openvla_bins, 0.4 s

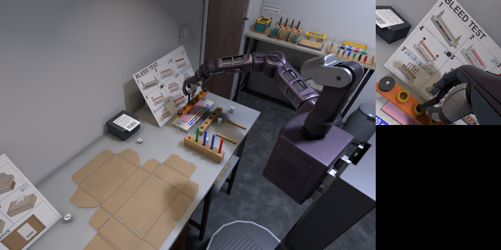R 8 -153 1152, -2 74 67, -83 -39 40, 20, tips 13 23 105, 20 55 105, 5 56 106, -8 34 55, -18 33 49. Base. Camera 843, 3 -73 -69

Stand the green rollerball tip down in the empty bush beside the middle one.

133 129 98 128 128 128 64 128 128 128 128 128 128 128 128 128 128 128 128 128 128 128 128 128 128
